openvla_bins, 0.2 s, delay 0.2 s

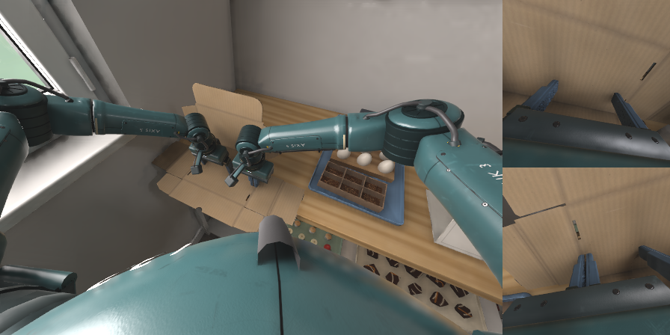R 12 50 610, 7 54 84, -89 -35 30, 3. L -123 -6 660, 10 46 88, -91 -32 27, 100. Base. Head 6 50. Camera 1356, 0 -65 -76

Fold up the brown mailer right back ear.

128 129 128 122 126 130 0 128 128 128 128 128 128 232 128 128 128 128 128
